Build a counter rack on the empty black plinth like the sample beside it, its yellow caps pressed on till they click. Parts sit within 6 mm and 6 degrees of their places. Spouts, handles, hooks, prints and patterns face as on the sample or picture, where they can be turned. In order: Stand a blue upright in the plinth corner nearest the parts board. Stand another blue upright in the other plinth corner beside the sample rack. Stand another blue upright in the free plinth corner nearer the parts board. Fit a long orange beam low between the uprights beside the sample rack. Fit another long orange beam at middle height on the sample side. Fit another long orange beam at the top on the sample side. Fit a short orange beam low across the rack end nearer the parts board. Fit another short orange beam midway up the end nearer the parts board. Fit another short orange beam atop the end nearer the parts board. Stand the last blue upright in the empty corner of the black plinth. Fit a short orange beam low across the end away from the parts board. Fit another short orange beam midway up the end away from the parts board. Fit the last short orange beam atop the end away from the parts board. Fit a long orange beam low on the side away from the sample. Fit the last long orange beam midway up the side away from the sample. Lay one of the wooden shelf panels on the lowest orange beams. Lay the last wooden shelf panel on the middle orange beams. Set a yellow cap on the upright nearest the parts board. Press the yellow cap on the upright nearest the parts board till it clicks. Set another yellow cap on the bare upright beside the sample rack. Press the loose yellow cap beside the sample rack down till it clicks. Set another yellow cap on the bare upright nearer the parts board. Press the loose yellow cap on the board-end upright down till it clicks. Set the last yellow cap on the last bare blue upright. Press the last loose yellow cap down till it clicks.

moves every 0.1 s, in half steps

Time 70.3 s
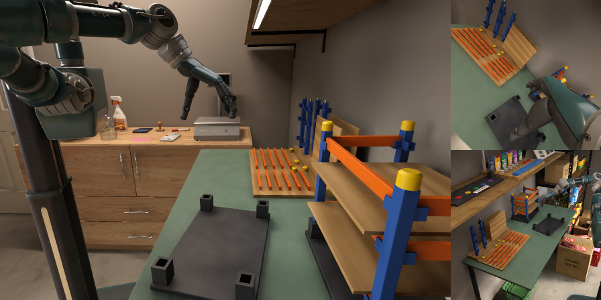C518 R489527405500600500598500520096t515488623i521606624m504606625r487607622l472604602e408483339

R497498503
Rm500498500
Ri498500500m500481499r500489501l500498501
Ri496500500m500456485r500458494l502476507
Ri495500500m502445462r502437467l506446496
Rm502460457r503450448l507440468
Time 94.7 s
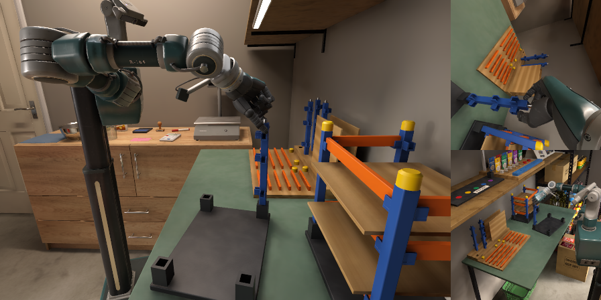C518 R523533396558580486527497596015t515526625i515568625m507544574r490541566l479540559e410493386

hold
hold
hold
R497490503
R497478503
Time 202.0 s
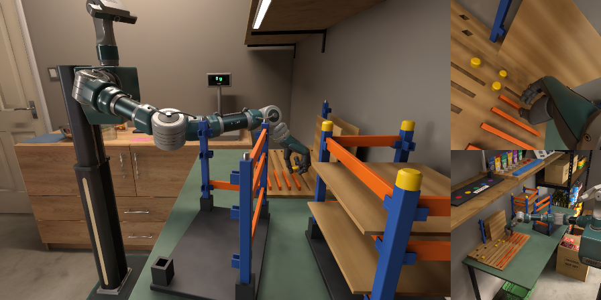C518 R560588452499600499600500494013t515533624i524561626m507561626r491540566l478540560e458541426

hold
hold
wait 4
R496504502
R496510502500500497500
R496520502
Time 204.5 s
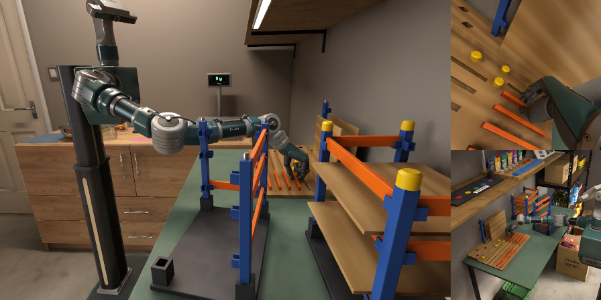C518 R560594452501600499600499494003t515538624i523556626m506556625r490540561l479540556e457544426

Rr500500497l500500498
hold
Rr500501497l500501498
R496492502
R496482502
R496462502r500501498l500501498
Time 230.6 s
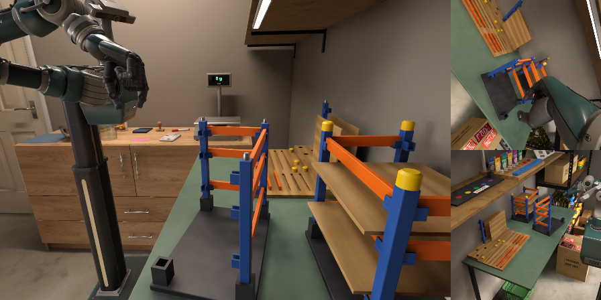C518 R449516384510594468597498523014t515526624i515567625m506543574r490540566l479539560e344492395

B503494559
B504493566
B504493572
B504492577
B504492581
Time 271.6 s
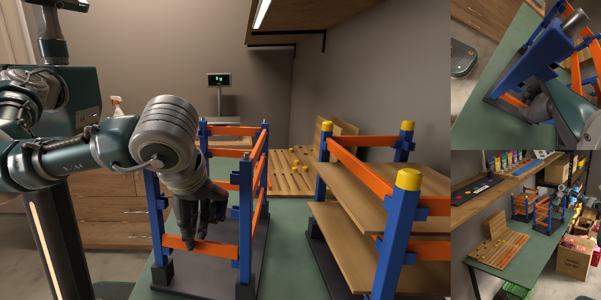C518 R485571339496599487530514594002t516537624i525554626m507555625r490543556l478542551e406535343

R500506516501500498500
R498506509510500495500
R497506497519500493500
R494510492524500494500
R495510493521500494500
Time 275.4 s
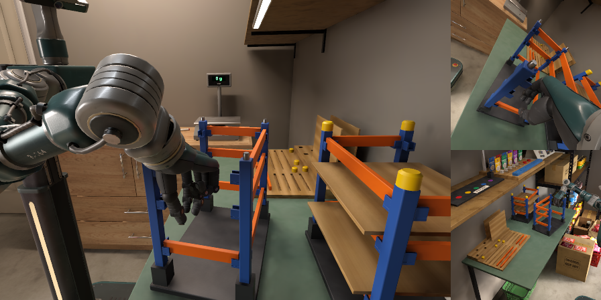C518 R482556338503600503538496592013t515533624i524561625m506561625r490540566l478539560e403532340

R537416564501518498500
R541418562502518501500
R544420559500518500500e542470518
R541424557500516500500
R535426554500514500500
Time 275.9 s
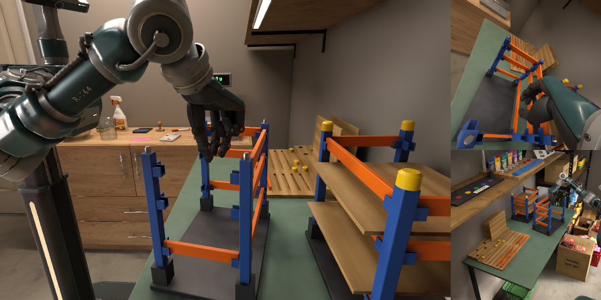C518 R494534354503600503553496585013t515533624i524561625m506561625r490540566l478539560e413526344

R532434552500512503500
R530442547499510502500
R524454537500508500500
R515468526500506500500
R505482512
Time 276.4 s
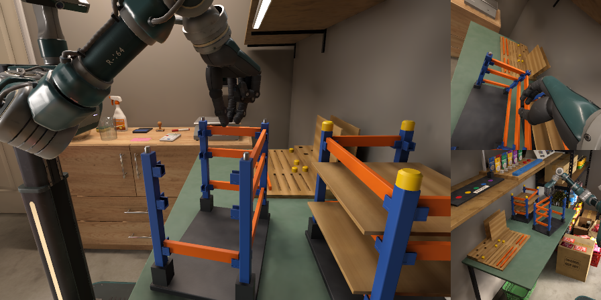C518 R501522363502600502559497581013t515533624i524561625m506561625r490540566l478539560e422520350

hold
R497498503
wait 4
R499500504
hold
hold
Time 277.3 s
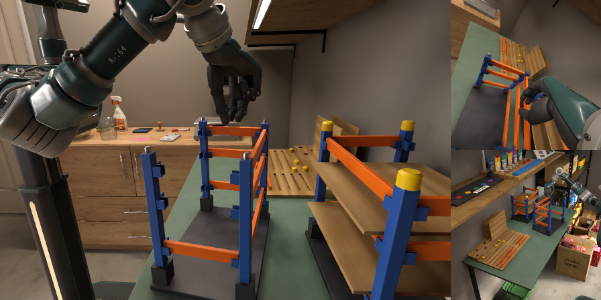C518 R502522364502600502559497581013t515533624i524561625m506561625r490540566l478539560e423519351

hold
B500501500
B500509500
B500523500
B501539500
B501552500
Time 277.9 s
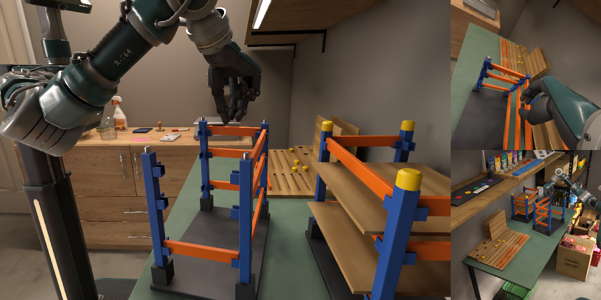C518 R502522370502600503559497580013t515533624i524561625m506561625r490540566l478539560e423519359

B501559500
B501560500
B501554500
B500544499
B500529499
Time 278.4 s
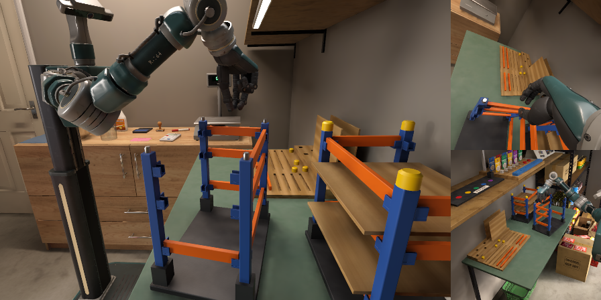C518 R504522401502600502559498581013t515533624i524561625m506561625r490540566l478539560e425519387

B500513500
hold
hold
hold
hold
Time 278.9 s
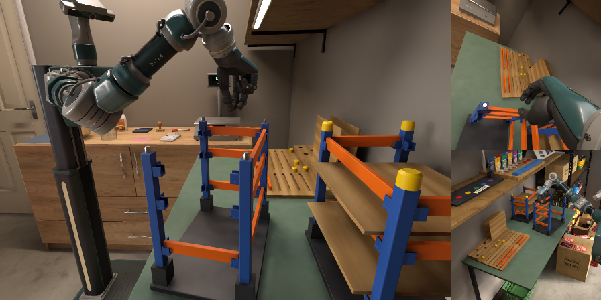C518 R504522402502600503559497580013t515533624i524561625m506561625r490540566l478539560e425519390

hold
hold
hold
hold
hold
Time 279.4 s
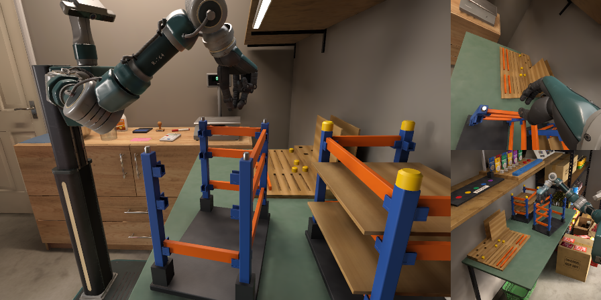C518 R505522403502600502559497581013t515533624i524561625m506561625r490540566l478539560e426519391

hold
R498506511500504500500
R502514523501510498500
R507532541501518498500
R514546554500526500500
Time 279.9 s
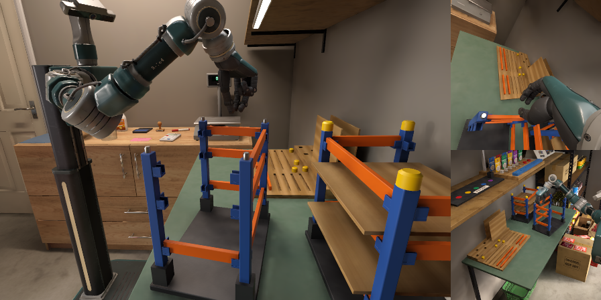C518 R505525407502600503565496576013t515533624i524561625m506561625r490540566l478539560e424523390

R521562571499532502500
R527570579500538500500
R529574583498540499500
R531576580498540499500
R535576578498538499500
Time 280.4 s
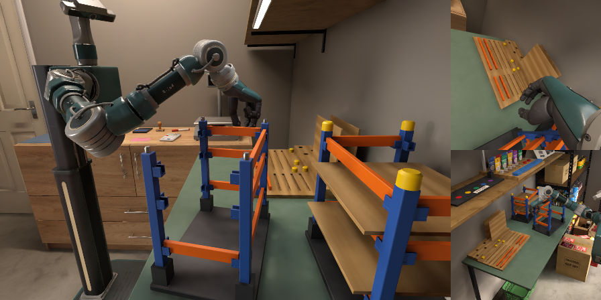C518 R513543426502600500586498551013t515533624i524561625m506561625r490540566l478539560e424534392

R539578577500538500500
R543578572500538500500
R546580566500538500500
R550580562500538500500
R552580556500536500500
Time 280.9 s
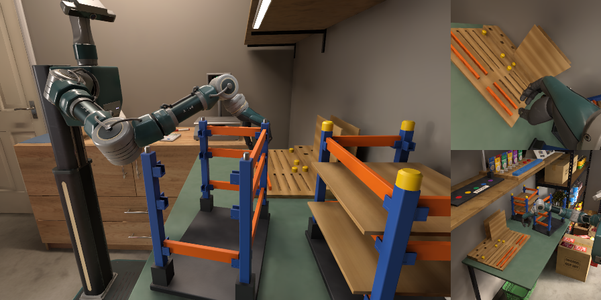C518 R525564443501600499598499519013t515533624i524561625m506561625r490540566l478539560e431544404

R549580550500534500500
R543580545500530500500e527522558
R532574536501524498500
R523564525501516498500
R512546513500508500500
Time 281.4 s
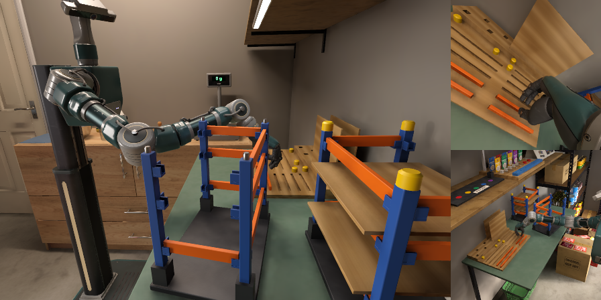C518 R535584453500600499600500496013t515533624i524561625m506561625r490540566l478539560e437550418

R503528505500504500500
R499514502
hold
hold
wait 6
R497496500
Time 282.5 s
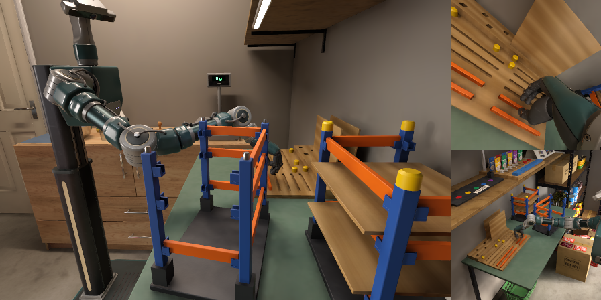C518 R536589454500600499600500494013t515533624i524561625m506561625r490540566l478539560e437551419

hold
hold
hold
R499506502
R499512502498500499500
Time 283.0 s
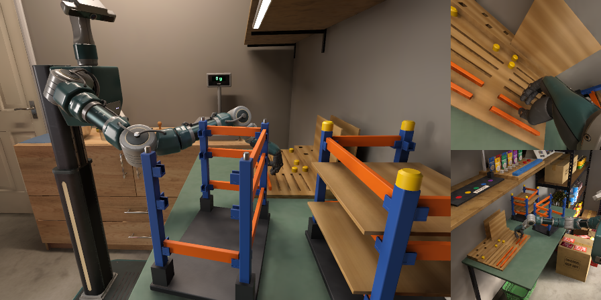C518 R536589453500600499600500494013t515533624i524561625m506561625r490540566l478539560e437551419

R499522502
R497524503
R497522503
R497514503
R497506503
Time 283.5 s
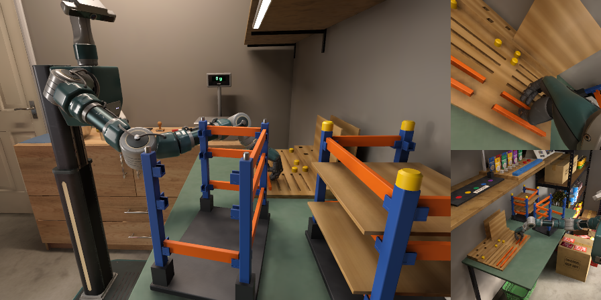C518 R536594453501600499600499494013t515533624i524561625m506561625r490540566l478539560e436554420

R497502503
hold
Rt500505500i500496500m500495500
hold
Rt500505500i500495500m500495500
Rt500501500i500495500
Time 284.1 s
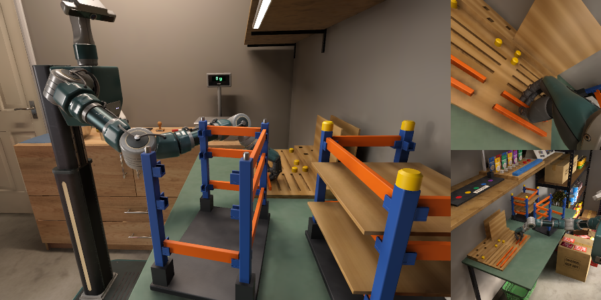C518 R536594453501600499600499494006t515536625i524557625m506557626r490540566l478539560e436554420

Rt500500499i500495500m500500499
Rt501508497i499498499m500496498r500500499
Rt502517495i498496498m500493497r500500497l501501498
Rt502522492i498492496m499491496
Rm499490495r500500497l501501497
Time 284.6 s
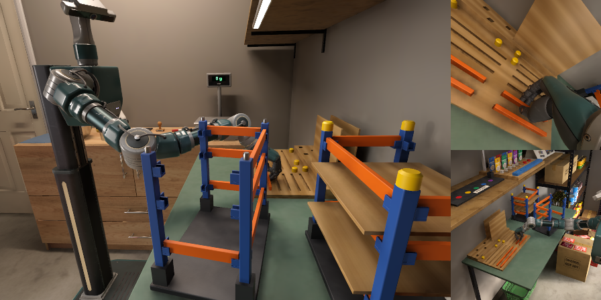C518 R536595453501600499600499494003t515538624i523556625m506556625r490540563l479540558e436554420

Ri498490496r500500497
R499498502l500500498
Rr500500497l500500498
hold
R497492503r500501497l500501498
R497480503
R497460500r500501498l500501498
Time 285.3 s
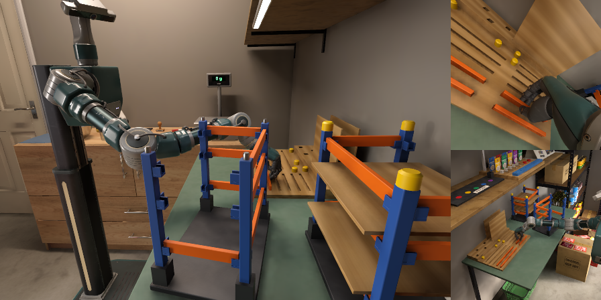C518 R536593453501600499600499494003t515539624i523556625m506556625r490541558l478541553e436553420

R495440496500502500500
R491424489502504501500
R487414481502508504500t502519493r500501499l500501498e509462481
R483408474502510504500
R479404469503512505500
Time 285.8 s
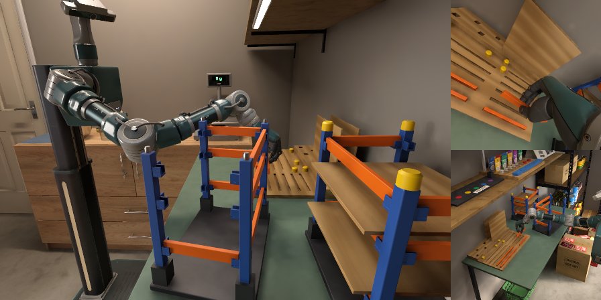C518 R534574450499600500599501489003t515538624i523556625m506556625r490542557l478542551e438546416

R478402465503512505500m499489495r499501499
R477400462503514505500
R474398459505516507500
R471396457505516507500
R471396451506518505500
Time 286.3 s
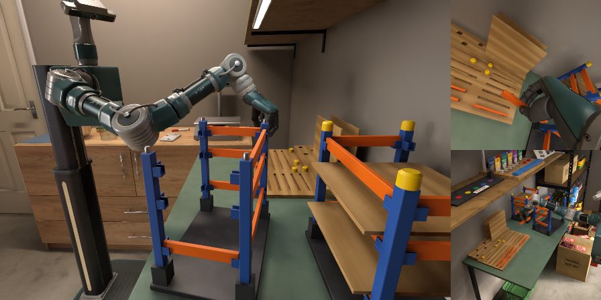C518 R528548439494600505597507476003t515538624i523556625m506556625r490543556l478542550e439535411

R469400444505520504500e500444476
R466408436505522504500
R464418426506526502500
R461432416506528500500
R459448406505532497500
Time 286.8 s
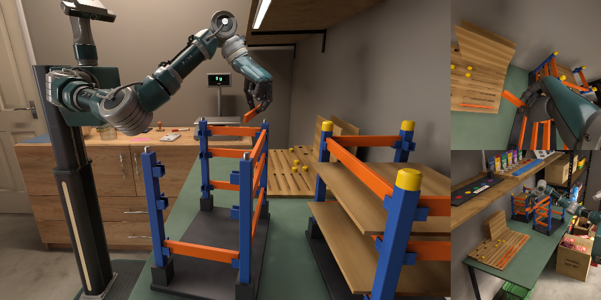C518 R520526421494599512590510457003t515538624i523556625m506556625r490543556l478542550e437524403

R457468400505534497500
R456486395504536495500
R454504394503538497500
R454516397503540497500
R456524398503540500500e449510458
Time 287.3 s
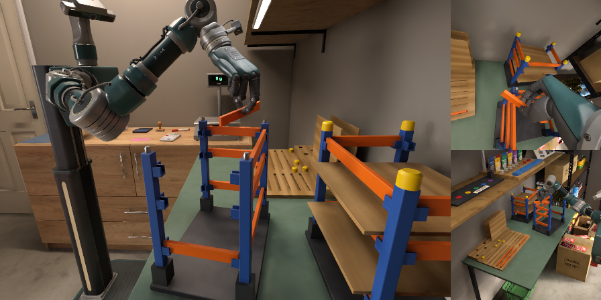C518 R510523397501599516574510433003t515538624i523556625m506556625r490543556l478542550e426524391

R455532400504540501500e449508461
R455538403503538503500
R457544407503538503500
R458546414503540505500
R462544419503540505500
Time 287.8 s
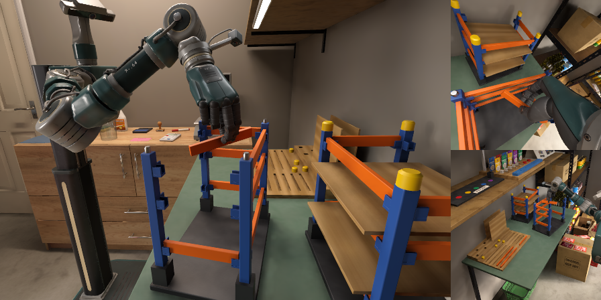C518 R498534369506598518542514410003t515538624i523556625m506556625r490543556l478542550e414527383

R467538429503540505500
R473530437502542507500
R481522452501542508500t501519493
R489516464501540508500
R494510471501540511500
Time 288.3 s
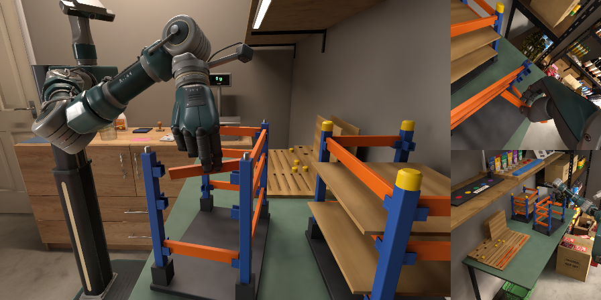C518 R492542353506598518506518402003t515538624i523556625m506556625r490543556l478542550e414527383

R495506475501540511500
R495504475499536510500
R495508469501530508500
R492508467500522506500
R490508472
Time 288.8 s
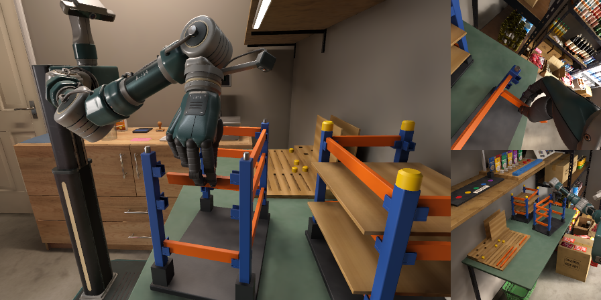C518 R491544345503598518476518405003t515538624i523556625m506556625r490543556l478542550e422522388

R492504485
R494500495
hold
hold
hold
R497498503500502500500
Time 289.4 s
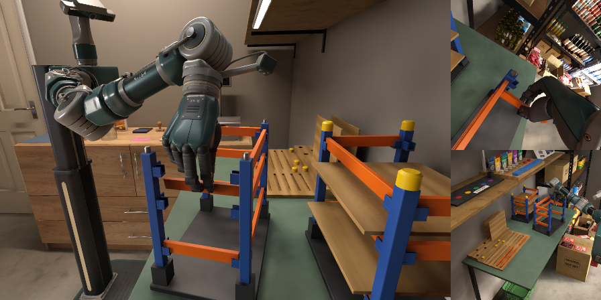C518 R491545342503598518475518405003t515538624i523556625m506556625r490543556l478542550e422522388

hold
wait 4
R496496505
hold
hold
hold
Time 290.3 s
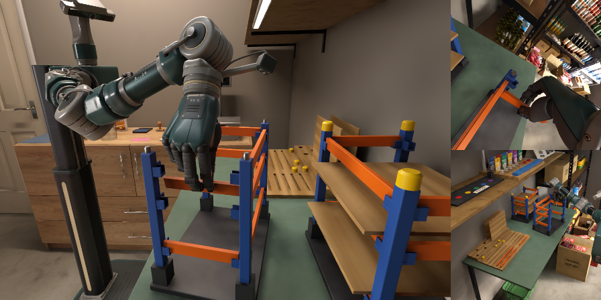C518 R491545343503598518474518405003t515538624i523556625m506556625r490543556l478542550e422522388

R494500500499496502500
R493502496497494503500t500518493i499491496
R492504488496494502500
R492506482496496502500
R492510485
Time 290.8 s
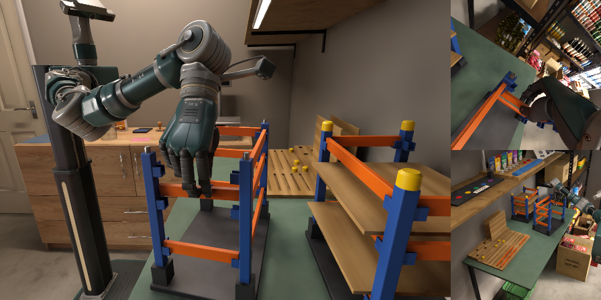C518 R489547339501599515478515404002t514538624i524556625m506556625r490543556l478542550e421522388

R494510492
R494508492
R492504491
R494504498490500502500
R498506509480498504500
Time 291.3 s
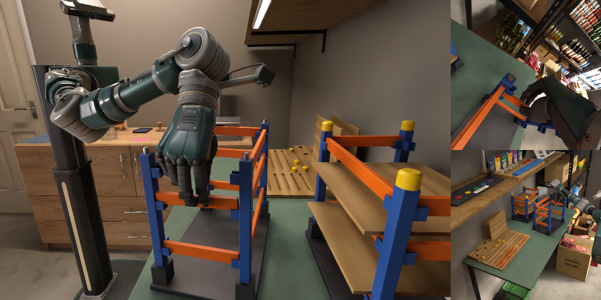C518 R489549337500599511478511403003t514538624i524556625m506556625r490543556l478542550e421523387

R501510514476498506500
R499510513478500504500e493514496
R498506509486500504500
R496500505
hold
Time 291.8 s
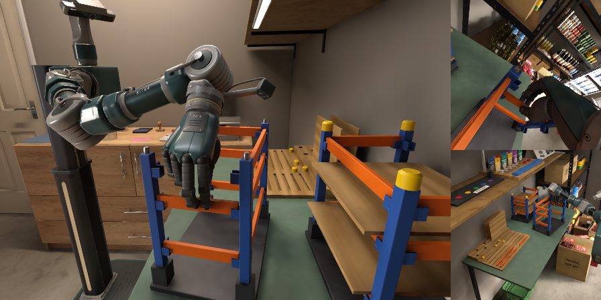C518 R489551338496600499478498402003t514538624i524556625m506556625r490543556l478542550e419526386

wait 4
Rt500509497i499496499m500494497
Rt499500500i500499500m500499500
Rt500499500i500501500m500501500
Rt500499500i500502500m500502500
Rt500499500i500502500m500503500
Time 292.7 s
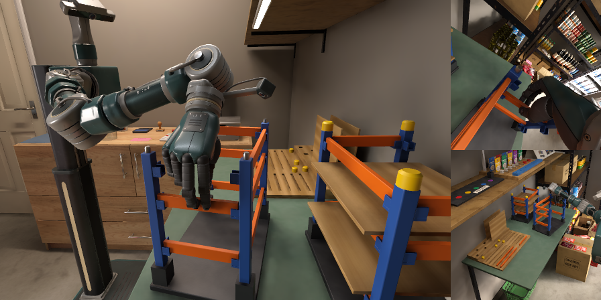C518 R489551338496600499478498402007t514536625i524558625m506557626r490543556l478542550e419526386

Rt500498500i500503500m500503500
hold
Rt500498500i500501500m500502500r500499502l500498502
R497498503r500499504l500499503
Rt501499500r501497505l501498506
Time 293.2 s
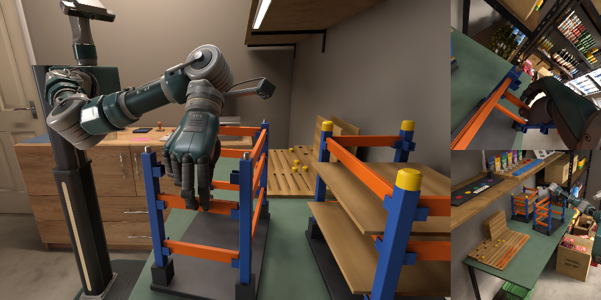C518 R489551338496600499478498402012t514533625i524560625m506561626r490542558l478541552e419526386

Rr500499506l501499503
Ri500501500r500500504l501498503
Rr500501503l501499503
Rr500500502
Rr500500502
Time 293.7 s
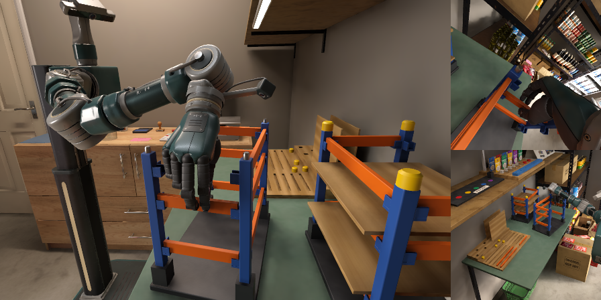C518 R489551338496600499478498402013t515533625i524561625m506561626r490541564l479539558e419526386

R497492503l500500501
R497482503l500500501
R498468509
R500458521
R505458536
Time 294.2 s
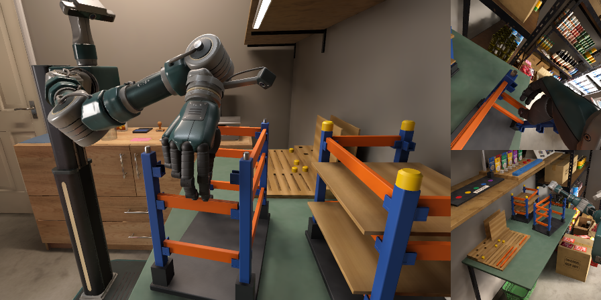C518 R489545339496600499478498402013t515533625i524561625m506561626r490541566l479539559e420524387

R512470547498496499500
R519474545497488495500
R522472535496480489500
R528466529497470485500
R532462528496464483500
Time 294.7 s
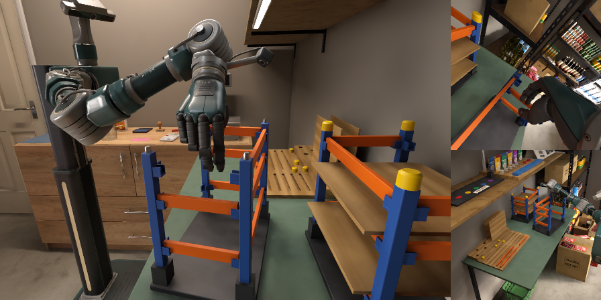C518 R495538349503600496491497400013t515533625i524561625m506561626r490541566l479539559e420524387

R533462542496460483500
R533466563497458485500e489500491
R530470584499458489500
R527472600498460493500
R525476609498460496500
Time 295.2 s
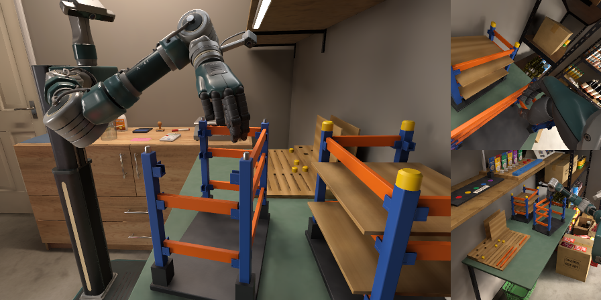C518 R505529365516599498527493404013t515533625i524561625m506561626r490541566l479539559e418525386

R522482612500462497500
R521486613501464498500
R519490615500466500500
R519498615499466502500e524504521
R519508615499464502500
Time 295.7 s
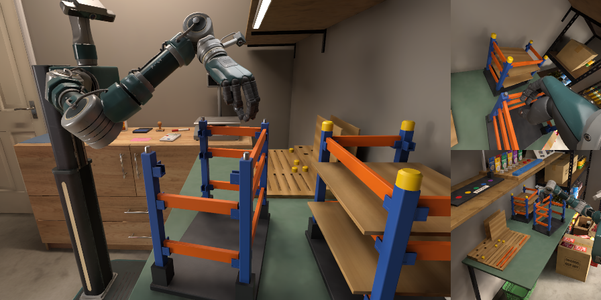C518 R511527394516599502556493417013t515533625i524561625m506561626r490541566l479539559e424527391

R519522609499464504500
R519540604498464509500
R519560594496466510500
R519574585495466509500
R518582580495468509500
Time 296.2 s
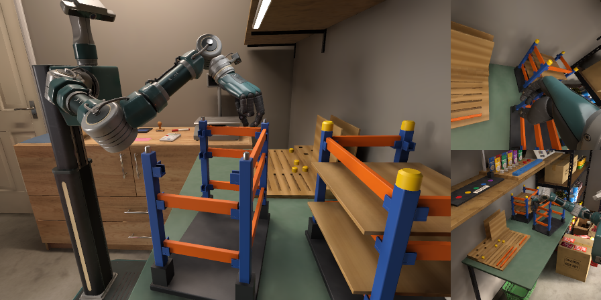C518 R517539420508600503579495439013t515533625i524561625m506561626r490541566l479539559e430533398

R519584575493466508500
R522584575496466505500e507532522
R522586575497466503500e506532521
R522586572497466503500
R523586571496464502500
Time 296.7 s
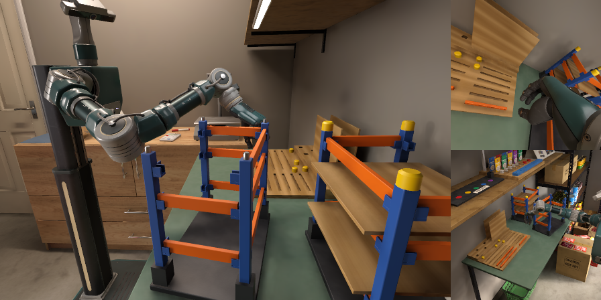C518 R522561438502600501594498466013t515533625i524561625m506561626r490541566l479539559e432542404

R522584567497466500500
R520582562497470500500
R516578551500476500500
R513570540500482500500
R506558524500488500500
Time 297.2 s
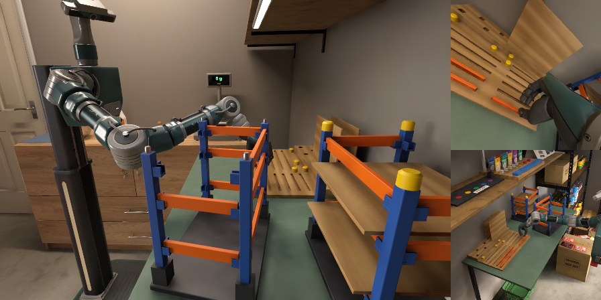C518 R528583452501600500600499490013t515533625i524561625m506561626r490541566l479539559e433550411

R501538514498494499500
R498522506
hold
R499500502500500500500
hold
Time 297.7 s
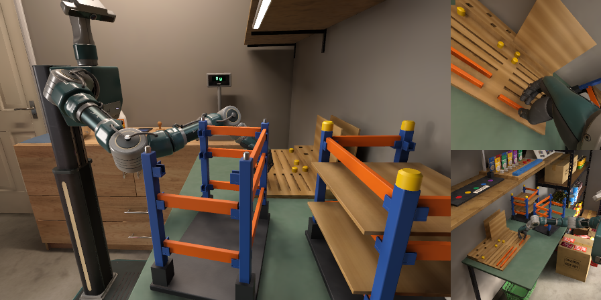C518 R528588454501600499600499493013t515533625i524561625m506561626r490541566l479539559e433552413

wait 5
R499498502
hold
hold
R499498502
hold
hold
R497506503
R497512503500498500500
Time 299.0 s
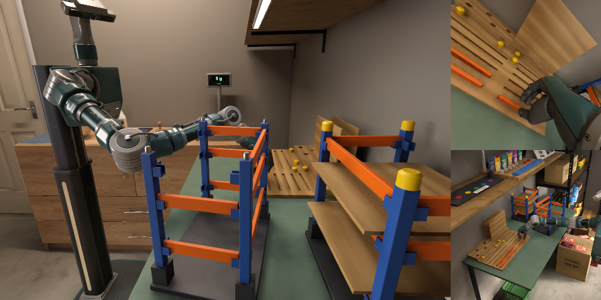C518 R529589454501600499600499493013t515533625i524561625m506561626r490541566l479539559e433552413

R497522503
R497524503
R497524503
R497514503498500499500
R499506502
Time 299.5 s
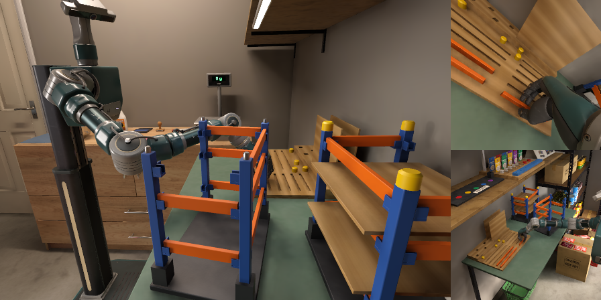C518 R528594454501600499600499494013t515533625i524561625m506561626r490541566l479539559e432555414

hold
hold
Rt500504500i500498500m500497500
Rt500506500i500495500m500495500
Rt500506500m500495500
Rt500506500i500495500m500494500
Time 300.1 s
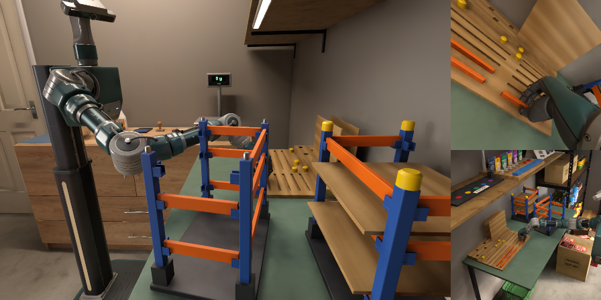C518 R529594454501600499600499494006t515536625i524557625m506557626r490541566l479539559e432555414

Rt500503499i500498500m500499499
Rt501510496i499497498m500496497
R497500503t502518493i498493497m500493496r500500497l501501498
Rt502522491i498491496m500490495
Rr500500497l501500497
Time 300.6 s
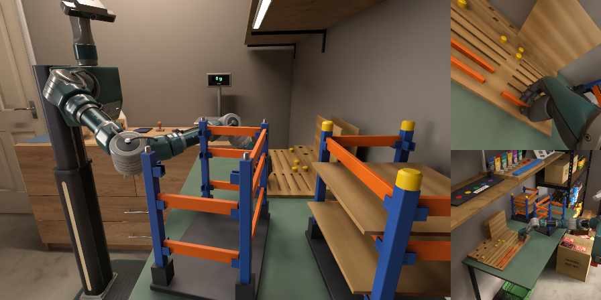C518 R528595454501600499600499494003t515538624i524557625m507556625r490541564l479539558e432555414

Rm499490495r500500497l500500498
Rl500500498
Rr500500497l500500498
hold
R499496502r500501497l500501498
